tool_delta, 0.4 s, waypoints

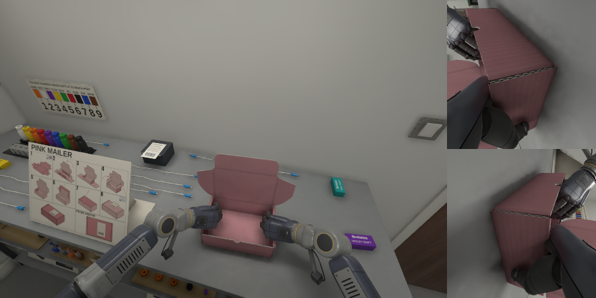R 174 653 394, 7 68 73, -100 6 4, 3, tips 16 38 124, 21 57 124, 5 56 125, -12 53 122, -27 54 109. L -52 653 441, 7 63 78, -98 -12 18, 5, tips 11 -37 122, 20 -57 124, 5 -57 123, -12 -56 120, -28 -58 110. Base. Head 7 38. Camera 1533, 0 62 79, 100 0 0

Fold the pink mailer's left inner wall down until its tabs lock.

R500501499514498512497t500499500i500501500m500501500r500501500l500501500 L498498498504504496498t500501500i500499500m500499500r500499500l500498500 B500500500
